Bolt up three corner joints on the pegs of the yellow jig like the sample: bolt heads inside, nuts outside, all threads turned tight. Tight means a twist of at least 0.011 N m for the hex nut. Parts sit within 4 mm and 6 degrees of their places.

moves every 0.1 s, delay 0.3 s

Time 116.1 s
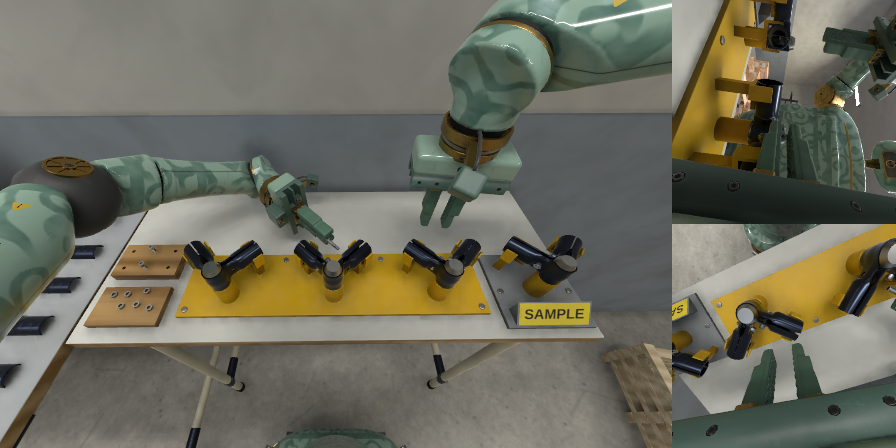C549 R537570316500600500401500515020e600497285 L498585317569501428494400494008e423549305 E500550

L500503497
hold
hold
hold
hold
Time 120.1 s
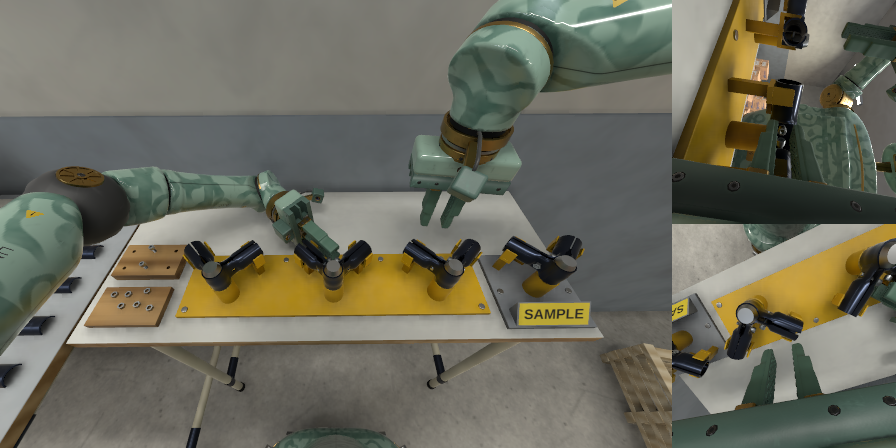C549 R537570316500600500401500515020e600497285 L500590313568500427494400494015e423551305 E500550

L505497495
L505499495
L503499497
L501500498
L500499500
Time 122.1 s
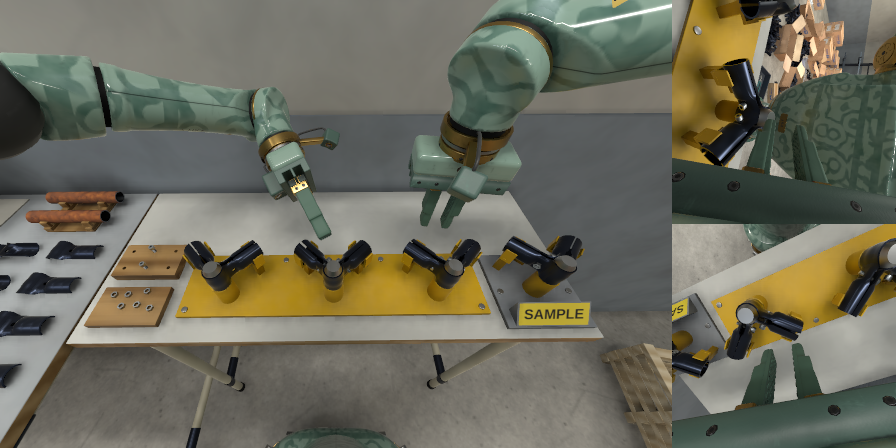C549 R537570316500600500401500515020e600497285 L496573310542550424495418443020e423520306 E500550

L489499514524532494500e513478495
L489499515524532494500e505478493
L489497516524531493500e499476491
L489497516525532493500e492479491
L491497518524531493500e486482490
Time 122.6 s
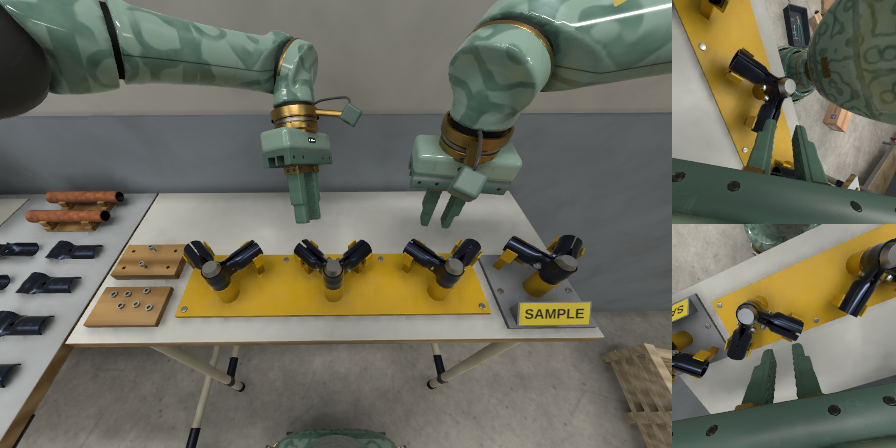C549 R537570316500600500401500515020e600497285 L489573318507579440446452431020e432510304 E500550

L492495518524531493500
L492495517524530494500
L495495513519524495500
L497496509513517496500
L498498505507509498500
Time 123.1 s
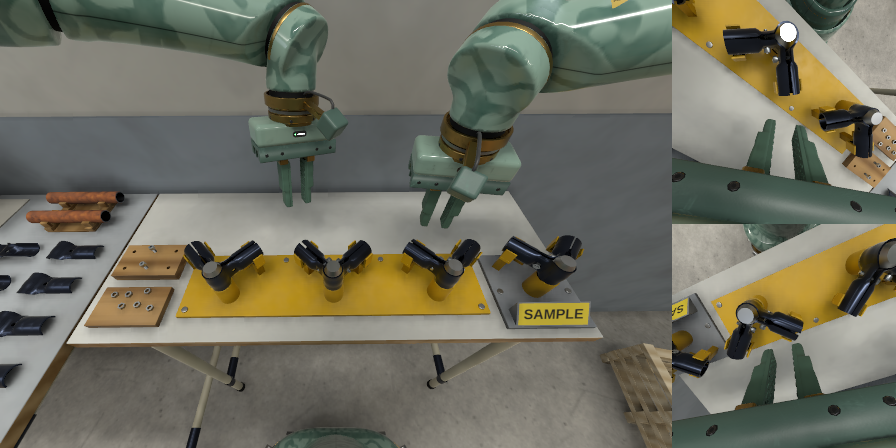C549 R537570316500600500401500515020e600497285 L484572328495598481408488462020e427499299 E500550

hold
hold
L500500499500500500500
hold
B500501501
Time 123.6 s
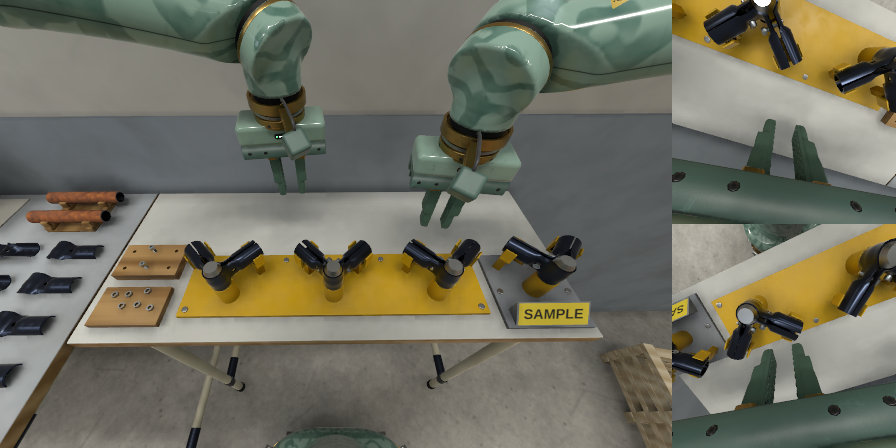C549 R537570316500600500401500515020e600497286 L482570332499600503401499488020e421496297 E500550

B500508508
B501520522
B501534537
B501545548
B501552555
L500499499 B500554557
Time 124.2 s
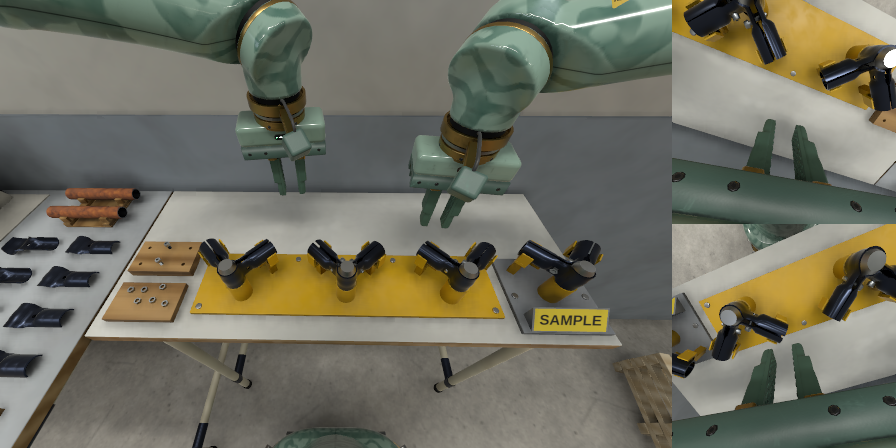C549 R537570316499600500401499515020e602497284 L482570332498600504401499488020e423497298 E500550

B500550553
B501543546
B501531533
B500517518
hold
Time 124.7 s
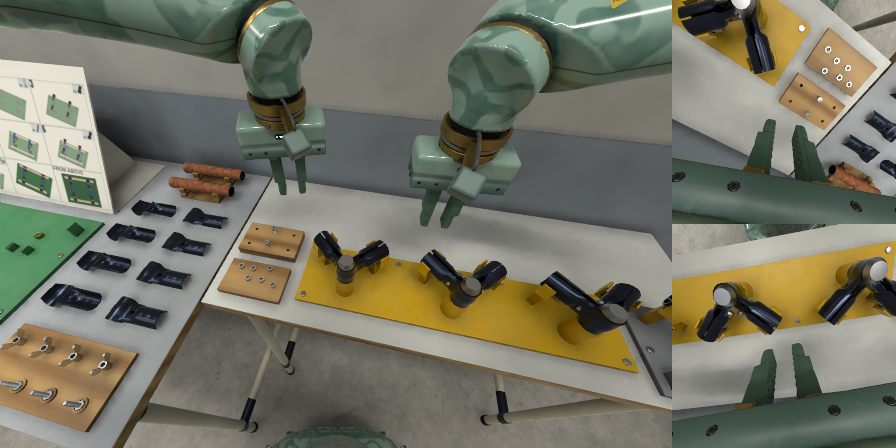C549 R537570316500600500401500515020e605497283 L482570332499600503401500488020e425497298 E500550

hold
hold
hold
hold
hold
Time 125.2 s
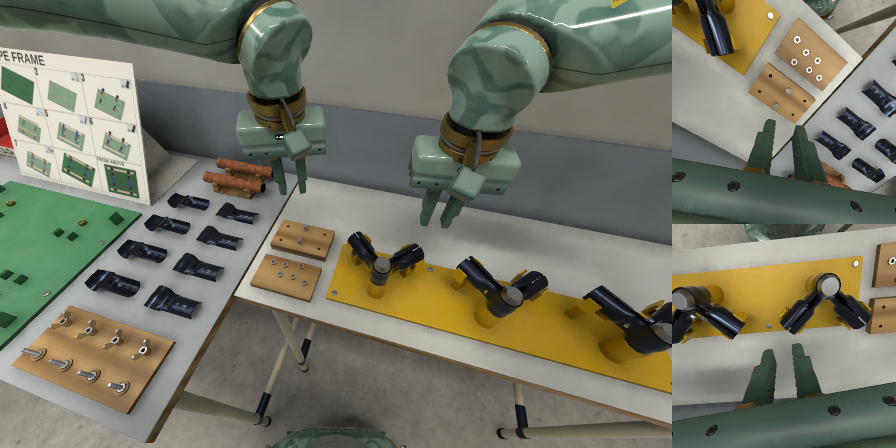C549 R537570316500600500401500516020e600497286 L482570332499600503401499488020e420497297 E500550

hold
hold
hold
L499508500
L498518500
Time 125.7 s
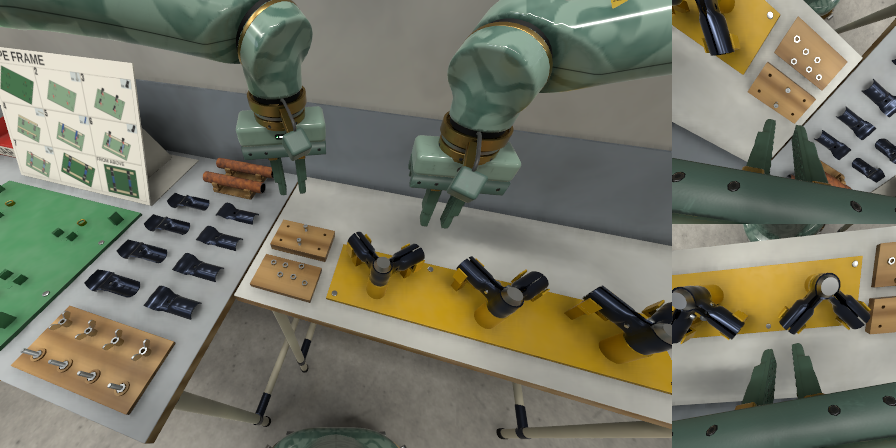C549 R537570316500600500401500515020e600497286 L482570332499600503401499488020e421497297 E500550

L497531500500499500500
L496539500
L497539500
L498534500500500499500
L499524499
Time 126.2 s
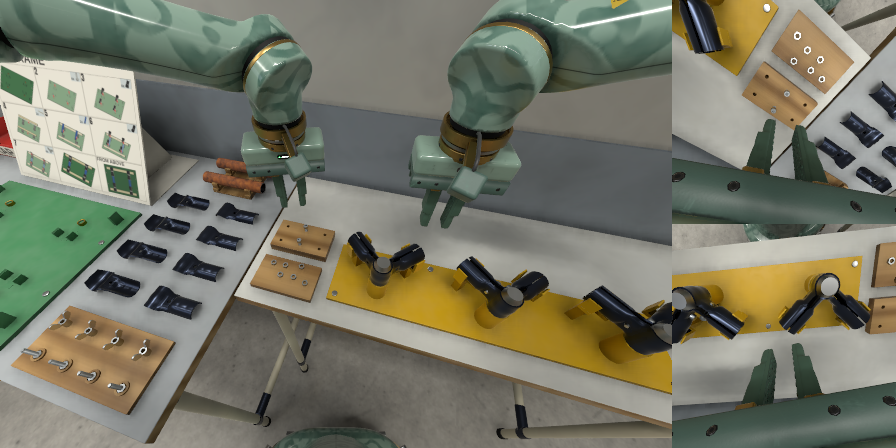C549 R537570316500600500401500515020e600497286 L481580333499600503401499487020e421501299 E500550

L499514499
L500505499
L500501499
hold
hold
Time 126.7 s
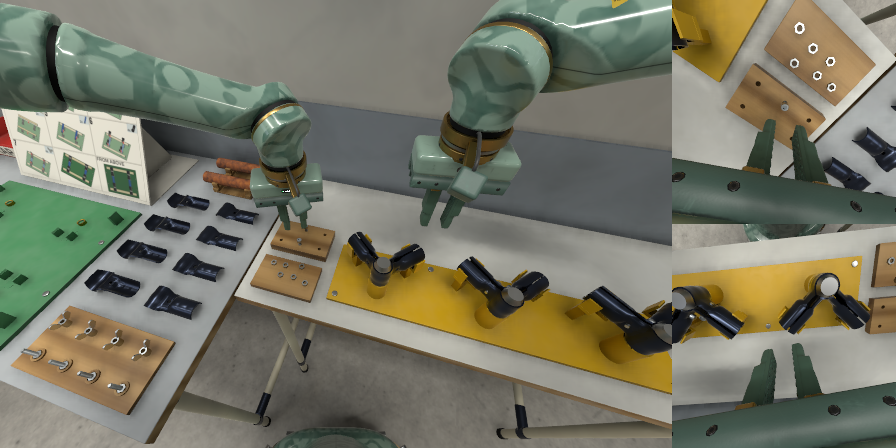C549 R537570316500600500401500515020e600497285 L481594333500600503401500487020e421509302 E500550

L501501497
L502504493
L503508489
L503510487
L503511489
L502510493500499500500
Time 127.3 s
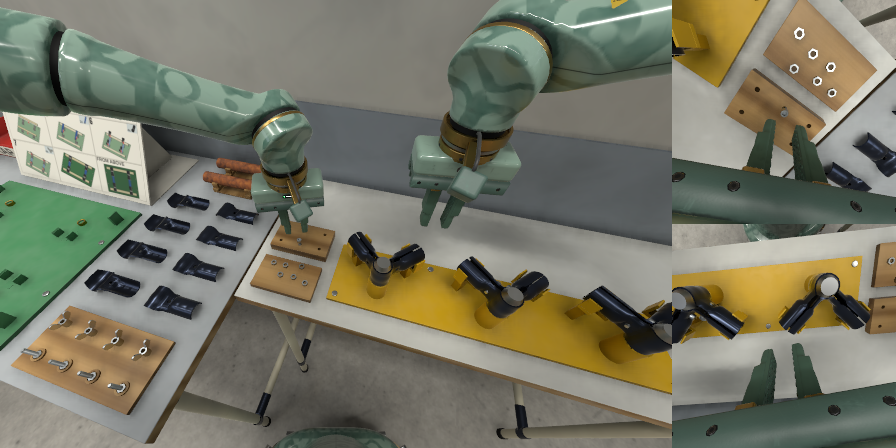C549 R537570316500600500401500515020e600497285 L481596331500600503401500487020e421510303 E500550

L501507497
L500504499
L499502500
hold
hold
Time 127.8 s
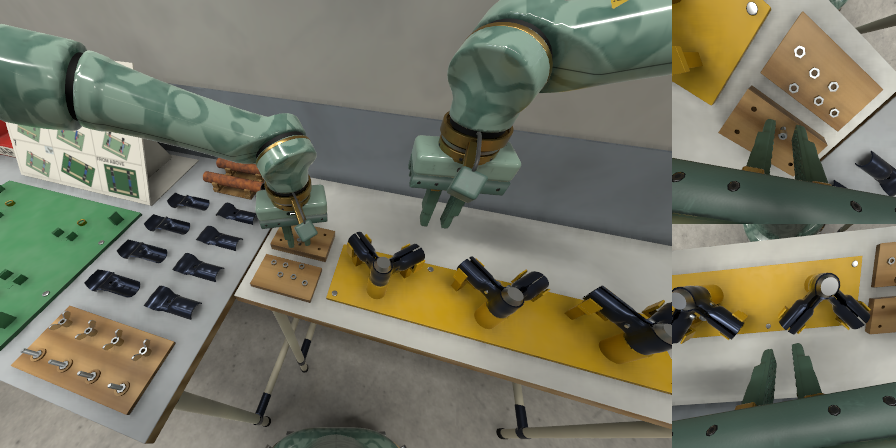C549 R537570316500600500401500515020e600497285 L482601327500600503401500486020e421512303 E500550

L500499499500500500479
hold
hold
hold
L500500500
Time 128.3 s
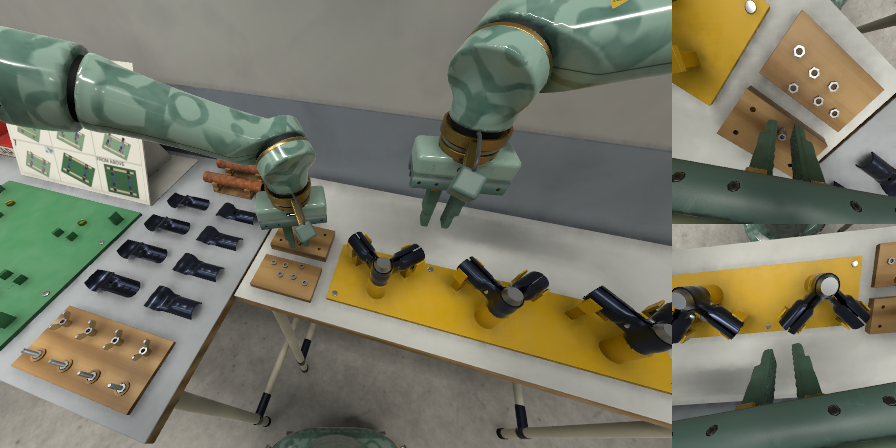C549 R537570316500600500401500515020e600497285 L482601327500600503401500486009e421513304 E500550

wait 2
L500497499
L500493499
L500486499
R499499500 L500480500
R494500502 L498471499
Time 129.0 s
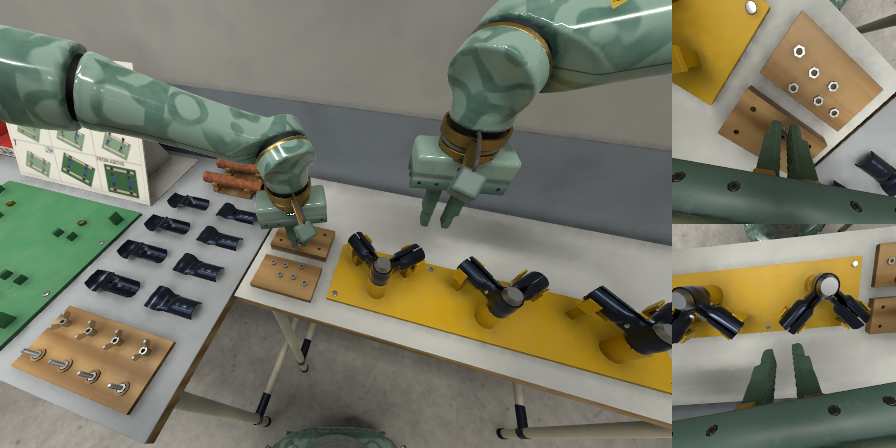C549 R537570316500600500401500515020e600497285 L482600327500600503401500486008e421512303 E500550

R486501506 L494464498
R473501512 L482464496
R461501517501500500500 L469468493
R453502521 L453475490499500500500
R449503523502499500500 L442482487498500500500e453489468
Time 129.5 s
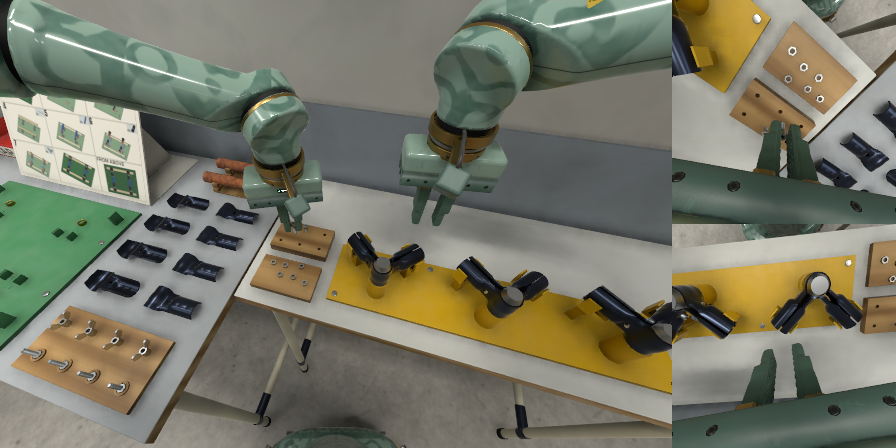C549 R533571318500600500401500516020e597497287 L480586326500600504401500486008e418505300 E500550

R449503523 L438487486
R449503523 L438487486498500501500
R450507522501500500500 L440488486e454511462
R454514520502500500500 L445489487e458519464
R462524516 L458492491499500501500e470519473
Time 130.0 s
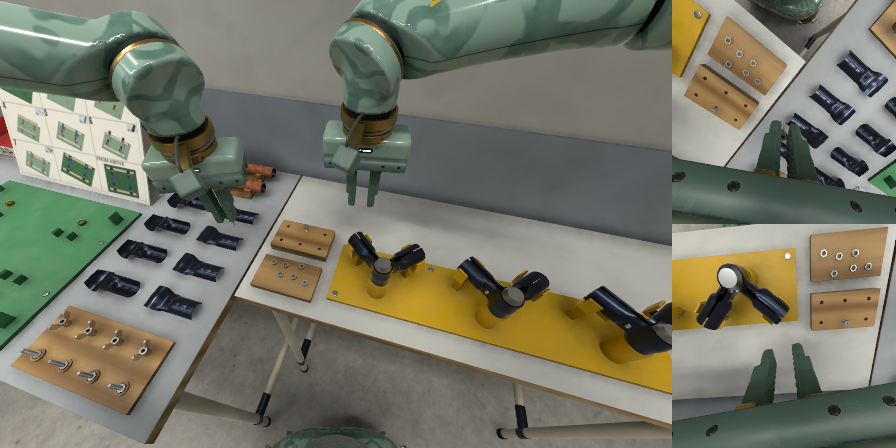C549 R508572330500600501401500515020e574500298 L452575321501600502401501487008e396498285 E500550

R471532511 L473495494
R481534507 L487498497499500501500
R490531504
R496523501
R499513500
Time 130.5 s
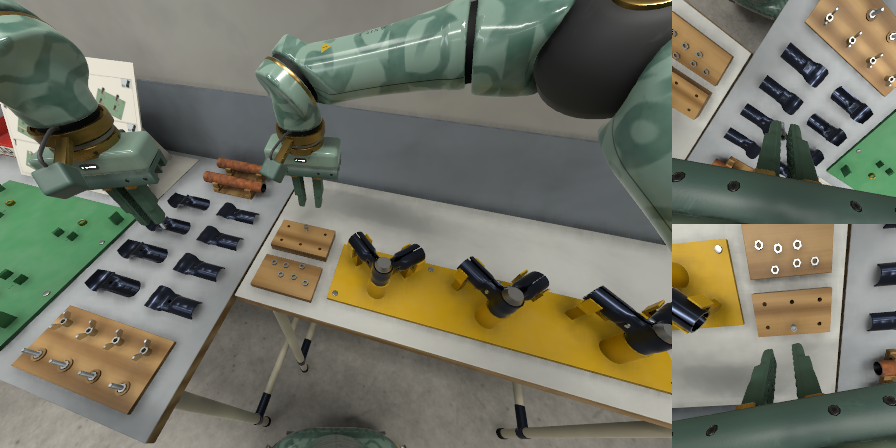C549 R487584339501600502401501515020e549510303 L430570316500600501401500487008e377506268 E500550

R500505500
hold
hold
hold
R499504497
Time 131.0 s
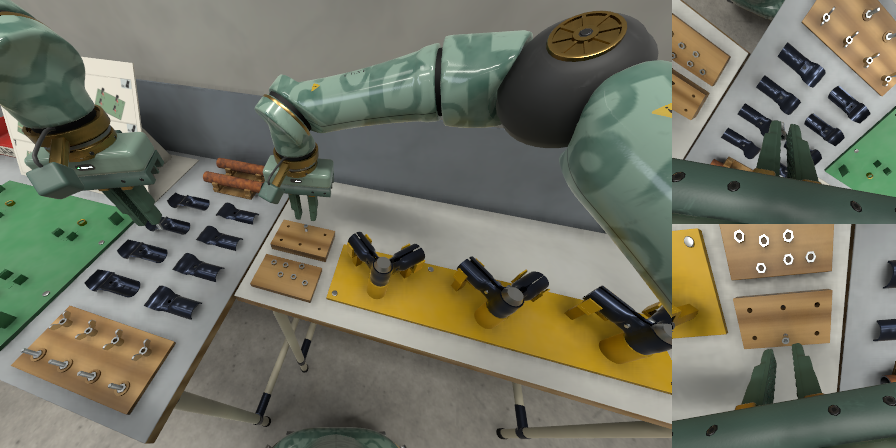C549 R485593340501600503401500515020e545518305 L429570316500600500401500487008e376506267 E500550

R498509494
R497513493
R497513494
R498511496
R500507498
hold
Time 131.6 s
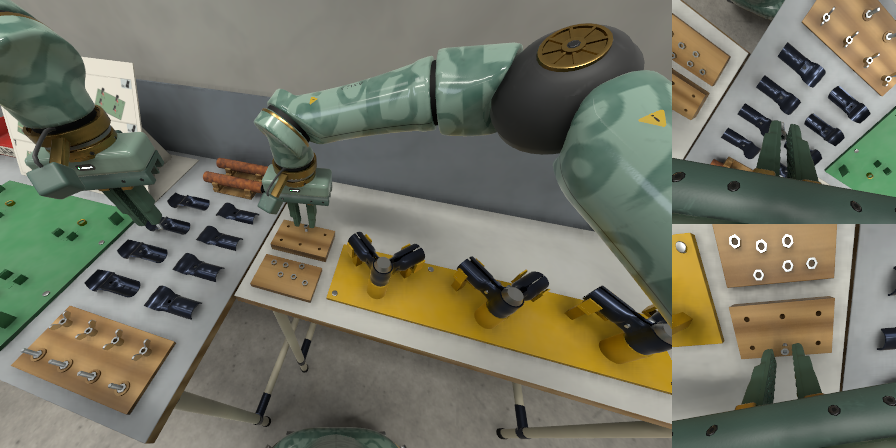C549 R484597338501600503401500515020e545519305 L429570316500600500401500487008e376506268 E500550

hold
R500500499500500500480
hold
hold
R500499500
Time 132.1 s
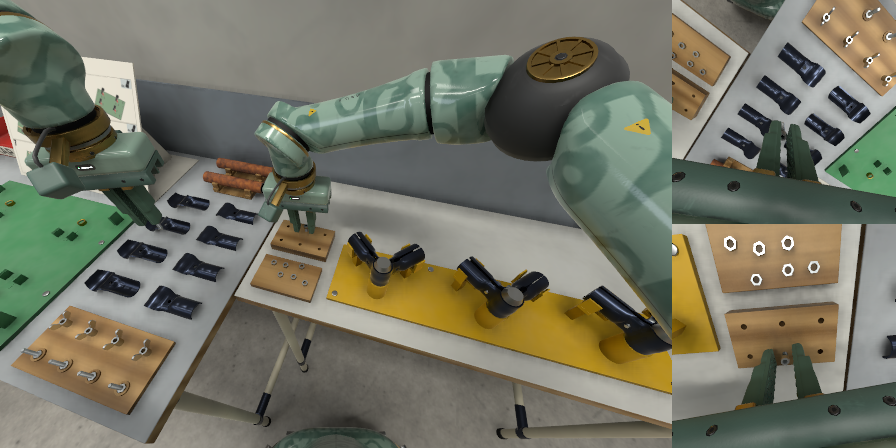C549 R484600337501600503401500515020e545521305 L429570316500600500401500487008e376506268 E500550

hold
hold
hold
R500497499
R500493500
R501486500
